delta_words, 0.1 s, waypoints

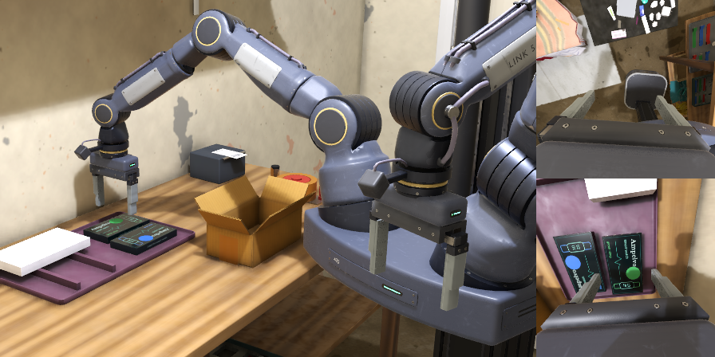R -337 622 1687, 0 100 0, -83 0 56, 91. L 188 415 877, 0 100 0, -59 0 81, 110. Base. Camera 691, 1 31 95, 100 -2 0

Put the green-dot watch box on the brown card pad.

R right 1 down 35 tipaway 0 L right 0 tipaway 0 B500500500
